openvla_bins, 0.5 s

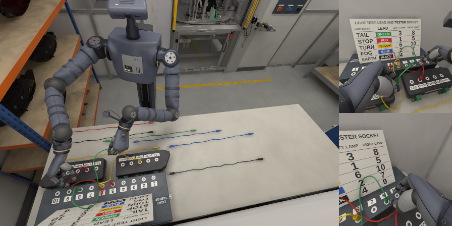R -447 307 678, 38 82 44, -63 57 -53, 7, tips 15 31 124, 15 62 126, 6 43 74, -10 40 66, -21 39 60. L -296 190 750, -63 58 51, -26 -78 57, 2, tips 14 -35 125, 16 -58 126, 6 -45 63, -10 -43 57, -22 -42 51. Base. Camera 908, 6 -60 -79

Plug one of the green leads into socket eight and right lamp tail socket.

99 95 125 148 75 147 18 128 128 128 128 128 128 128 128 128 128 128 128 128 128 128 73 160 120 128 128 128 0 128 123 125 129 134 125 128 128 127 128 128 127 128 128 128 128 128 128
